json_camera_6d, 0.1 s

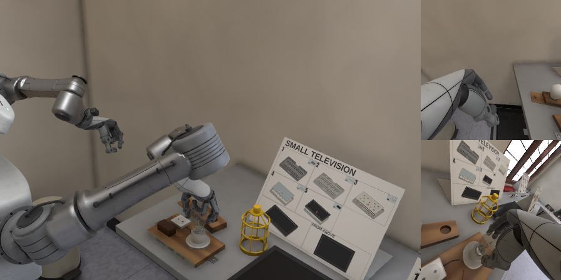R -33 226 1491, -4 88 47, 96 16 -23, 46, tips 13 18 134, 26 80 136, 7 81 135, -11 45 63. L -312 32 1686, 39 88 26, -35 40 -85, 5, tips 17 -35 122, 19 -66 124, 7 -47 80, -11 -43 71. Camera 1010, 4 -89 -46
{"right": {"position": [-0.033, 0.226, 1.491], "rotation": [0.284, -0.442, 0.851, 0.958, 0.163, -0.235], "gripper": 0.046, "thumb": [0.013, 0.018, 0.134], "index": [0.026, 0.080, 0.136], "middle": [0.007, 0.081, 0.135], "ring": [-0.011, 0.045, 0.063]}, "left": {"position": [-0.312, 0.032, 1.686], "rotation": [0.853, -0.239, -0.465, -0.350, 0.400, -0.847], "gripper": 0.005, "thumb": [0.017, -0.035, 0.122], "index": [0.019, -0.066, 0.124], "middle": [0.007, -0.047, 0.080], "ring": [-0.011, -0.043, 0.071]}}

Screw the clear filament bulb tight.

{"right": {"position": [-0.034, 0.226, 1.491], "rotation": [0.700, -0.309, 0.643, 0.713, 0.341, -0.613], "gripper": 0.031, "thumb": [0.014, 0.036, 0.131], "index": [0.025, 0.071, 0.134], "middle": [0.007, 0.072, 0.133], "ring": [-0.011, 0.045, 0.061]}, "left": {"position": [-0.313, 0.032, 1.686], "rotation": [0.852, -0.240, -0.466, -0.351, 0.399, -0.847], "gripper": 0.004, "thumb": [0.018, -0.036, 0.122], "index": [0.019, -0.066, 0.124], "middle": [0.007, -0.047, 0.080], "ring": [-0.011, -0.044, 0.070]}}
